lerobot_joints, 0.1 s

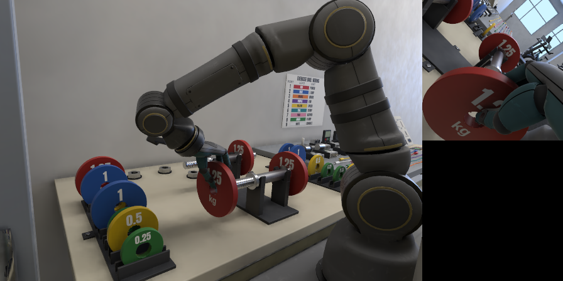R joints -29 14 19 108 -36 102 146, 330 121 114, 0 -26 -96, 0 -96 26, 7, tips 13 28 104, 21 47 105, 7 48 105. Torso joints 452. Base. Camera -88 439 301, 80 -57 -18, -57 -82 4
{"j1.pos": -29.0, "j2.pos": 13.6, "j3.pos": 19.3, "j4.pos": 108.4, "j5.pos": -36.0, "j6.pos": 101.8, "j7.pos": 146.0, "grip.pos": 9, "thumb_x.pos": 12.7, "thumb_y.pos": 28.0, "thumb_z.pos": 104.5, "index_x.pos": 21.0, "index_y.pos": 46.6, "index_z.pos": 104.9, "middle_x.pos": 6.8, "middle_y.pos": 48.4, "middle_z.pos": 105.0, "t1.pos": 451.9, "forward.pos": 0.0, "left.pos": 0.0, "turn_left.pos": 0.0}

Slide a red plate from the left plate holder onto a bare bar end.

{"j1.pos": -28.4, "j2.pos": 14.9, "j3.pos": 18.1, "j4.pos": 106.5, "j5.pos": -34.3, "j6.pos": 104.7, "j7.pos": 148.4, "grip.pos": 0, "thumb_x.pos": 18.5, "thumb_y.pos": 58.1, "thumb_z.pos": 90.3, "index_x.pos": 16.8, "index_y.pos": 31.3, "index_z.pos": 97.7, "middle_x.pos": 5.1, "middle_y.pos": 38.3, "middle_z.pos": 100.0, "t1.pos": 452.3, "forward.pos": 0.0, "left.pos": 0.0, "turn_left.pos": 0.0}
